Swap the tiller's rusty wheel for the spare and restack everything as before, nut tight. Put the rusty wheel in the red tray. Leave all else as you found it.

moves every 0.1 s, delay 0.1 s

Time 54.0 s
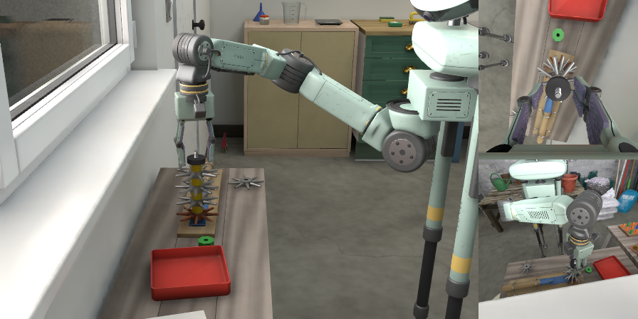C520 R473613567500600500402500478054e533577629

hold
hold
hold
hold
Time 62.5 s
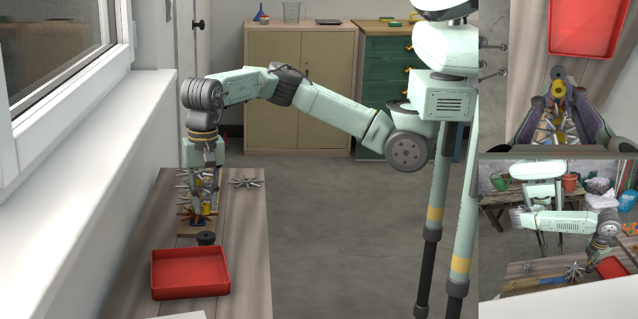C520 R479632542500600500402500478023e526583618

R501525498
R500517500
R500509501
R500505501
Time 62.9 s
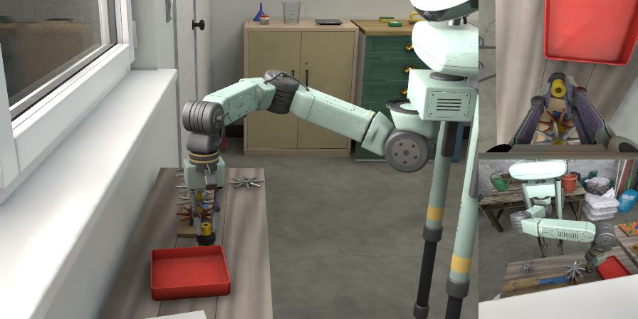C520 R480644541500600500402500478023e524588619

hold
R500501500
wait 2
R500500500500500500513
hold
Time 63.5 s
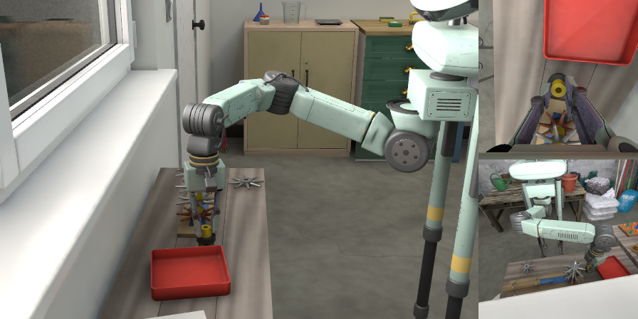C520 R480645541500600500402500478023e524589619

hold
hold
hold
hold
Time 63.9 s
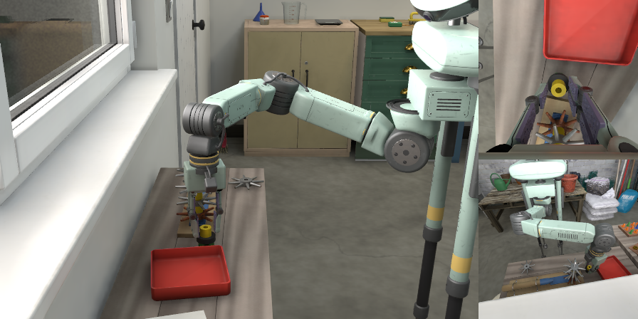C520 R480645541500600500402500478036e524589619

R500495500
R500486500
R500474501500499500500
R500463502500498500500
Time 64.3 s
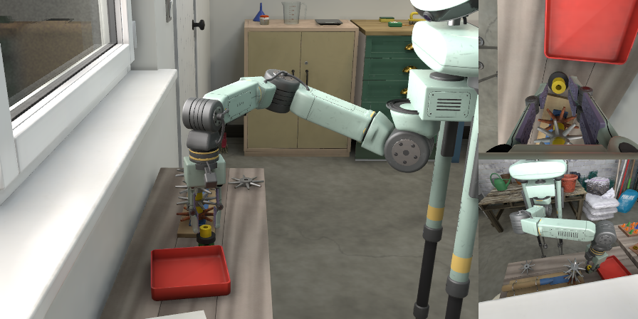C520 R480641541500600500402500478036e524588619

R501457505501493501476
R503456510502487501500
R504459517503478501500
R505464525504469502500
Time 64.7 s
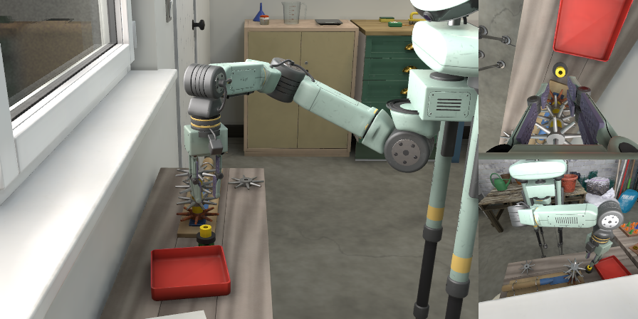C520 R480623544499600502407499464028e527580619

R506477531504462503500
R507489534504458503500
R506501529504463503500
R504510521503473503500
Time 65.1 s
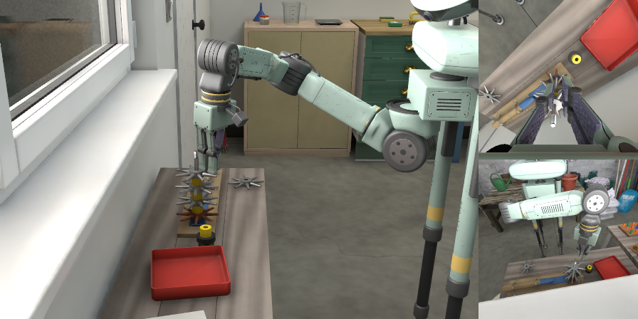C520 R483614557492600505441499419012e532578628

R502514512502483502500
R501513504
R500511500
R500507500
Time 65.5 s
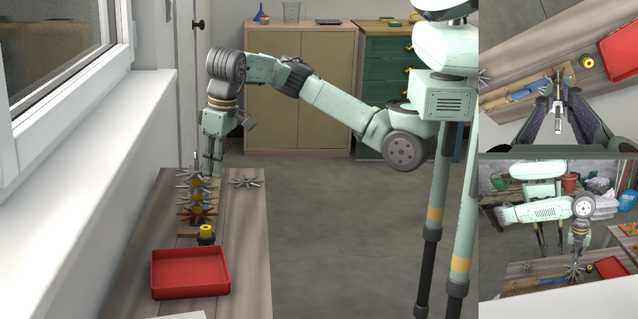C520 R484620562488599505460500409012e534582635

R500503500
hold
hold
R500500500500500500488
hold
